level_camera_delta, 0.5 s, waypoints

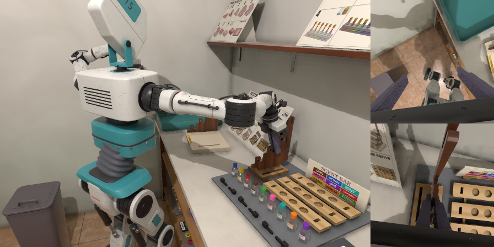R 402 485 916, 32 94 12, 36 0 -93, 8. L -328 291 1369, 0 100 0, 100 0 -8, 128. Base. Camera 1407, 0 36 93, 100 1 0

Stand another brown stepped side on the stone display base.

R365479641500514500492 L500500500 B500500500
